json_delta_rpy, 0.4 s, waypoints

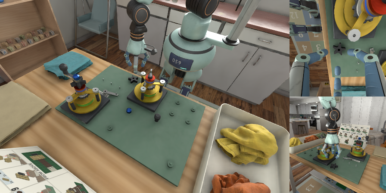R 308 -165 111, 1 1 -100, 85 -52 0, 58, tips 0 -37 147, 32 19 147, -32 18 146. Base. Camera 821 136 553, -60 -27 -75, -49 87 8

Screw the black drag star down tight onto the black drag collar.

{"arm": {"position": {"x": -1.9, "y": -8.2, "z": -68.7}, "rotation": {"roll": -0.6, "pitch": 0.1, "yaw": 1.2}, "thumb": {"thumb_x": 0.0, "thumb_y": -0.1, "thumb_z": 0.0}, "index": {"index_x": 0.1, "index_y": 0.1, "index_z": -0.1}, "middle": {"middle_x": 0.4, "middle_y": 0.7, "middle_z": -0.1}}, "base": {"forward": 0.0, "left": 0.1, "turn_left": 0.0}}
